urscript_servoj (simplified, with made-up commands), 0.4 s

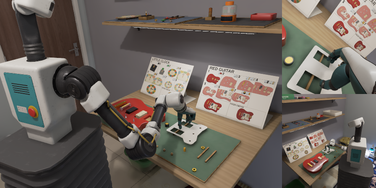R joints 9 31 100 16 -71 26, 489 -423 840, 0 1 -100, 94 -34 0, 60, tips 15 9 125, 24 84 126, 7 84 126, -10 40 66, -21 39 59. Torso joints 348. Base. Camera -523 -684 1504, 81 41 -41, 42 -90 -8
servoj([0.1578, 0.5365, 1.7368, 0.2834, -1.2432, 0.4470])
rq_move(95)
set_thumb([0.015, 0.009, 0.125])
set_index([0.024, 0.084, 0.126])
set_middle([0.007, 0.084, 0.126])
set_ring([-0.010, 0.040, 0.066])
set_little([-0.021, 0.039, 0.059])
set_torso([0.348])
set_base([0.000, 0.000, 0.0000])

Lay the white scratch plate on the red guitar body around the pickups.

servoj([0.1621, 0.5207, 1.7238, 0.2614, -1.2429, 0.4428])
rq_move(94)
set_thumb([0.015, 0.008, 0.125])
set_ring([-0.010, 0.040, 0.065])
set_little([-0.022, 0.039, 0.059])
